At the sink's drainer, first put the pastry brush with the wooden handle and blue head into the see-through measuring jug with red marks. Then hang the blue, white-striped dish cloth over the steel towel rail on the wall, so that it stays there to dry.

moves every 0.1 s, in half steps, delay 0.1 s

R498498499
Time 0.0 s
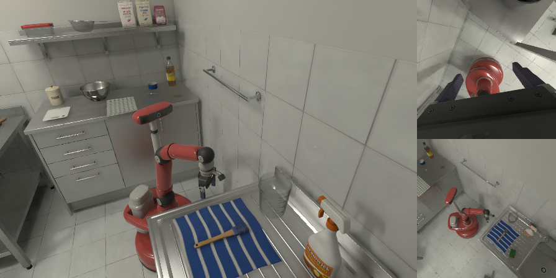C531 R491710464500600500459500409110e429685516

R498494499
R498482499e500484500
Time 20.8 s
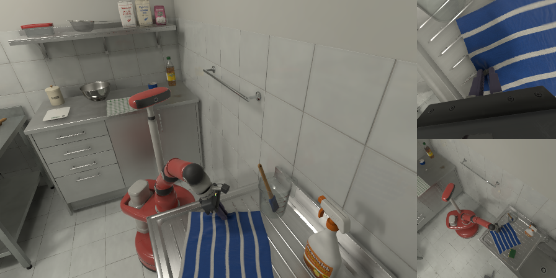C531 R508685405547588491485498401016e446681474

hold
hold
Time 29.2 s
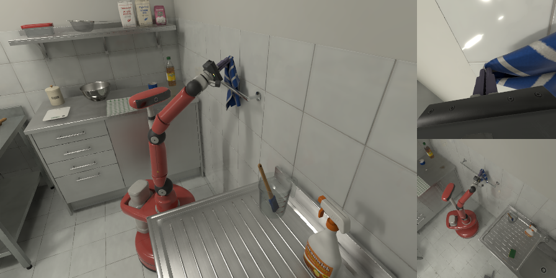C531 R522568550577456545538590522002e421659527

R432564459481494531500
R439578464477494536500e447504493
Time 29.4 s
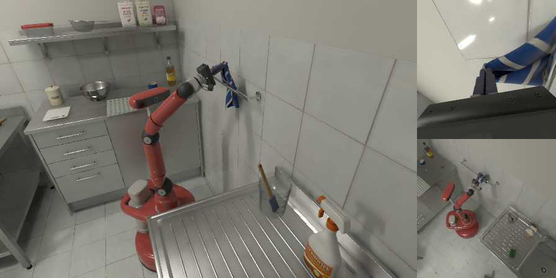C531 R515574546580466549529594517002e412659527

R448592468475494540500e455506493
R460602477474494543500
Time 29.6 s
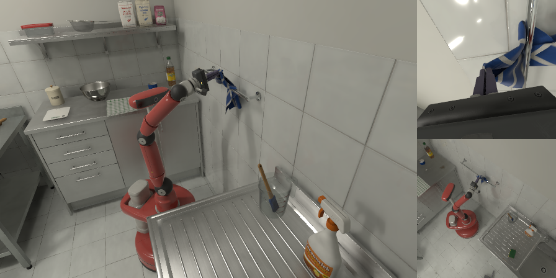C531 R509583542583481553516598509002e406660526

R476608486471494544500
R493608495469496544500
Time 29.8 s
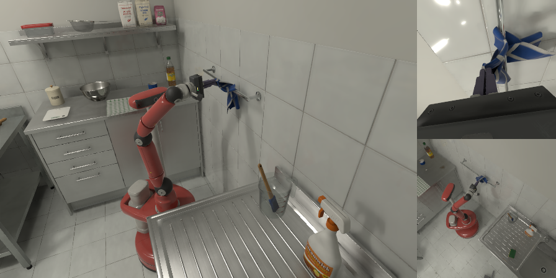C531 R505594540583499556501600500002e403660526

R506606500470496542500
R523598507473498539500
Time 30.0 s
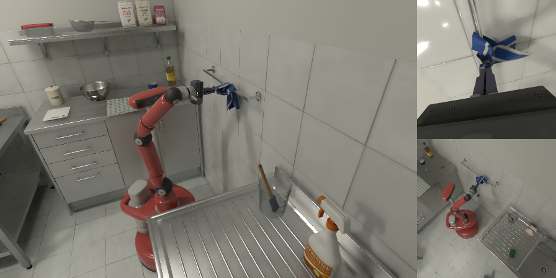C531 R504605540581518556486598489002e402660526

R534588512477498534500
R544578514479498530500
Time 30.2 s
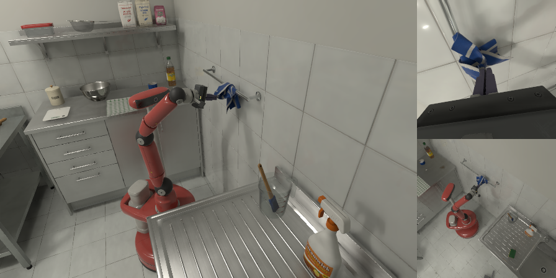C531 R507615541577534554473594480002e405660526

R546568514481500527500
R540552514485500522500
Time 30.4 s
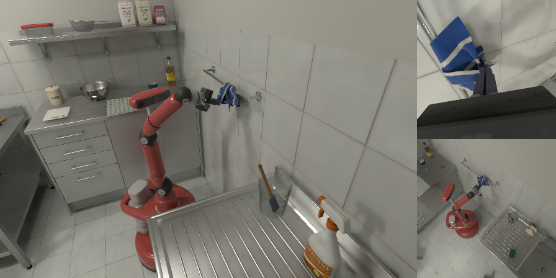C531 R512623543572546552463589473002e409659527

R529536509490500515500
R514518503494500509500
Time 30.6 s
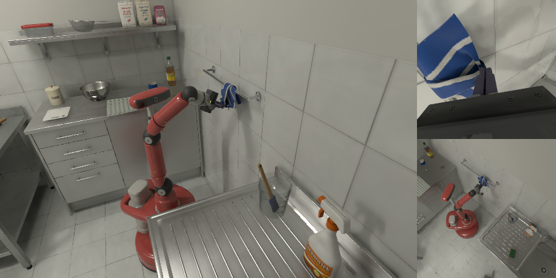C531 R516629544569554549456584469002e414659526

hold
hold
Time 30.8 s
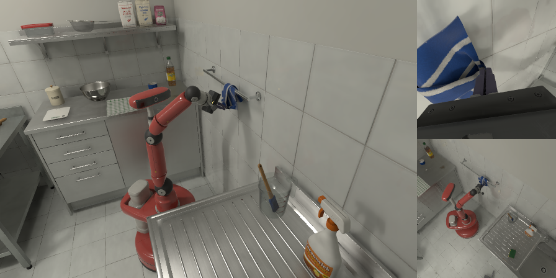C531 R518630545568556548454583467002e417659526

R496498498
hold
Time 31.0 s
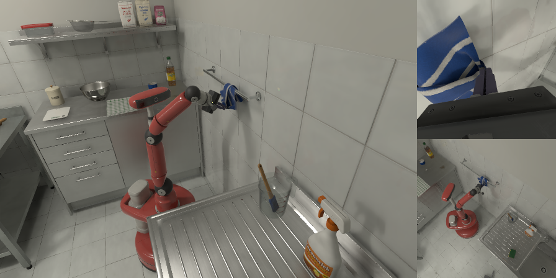C531 R517630545568556548455583467002e417659526

hold
hold
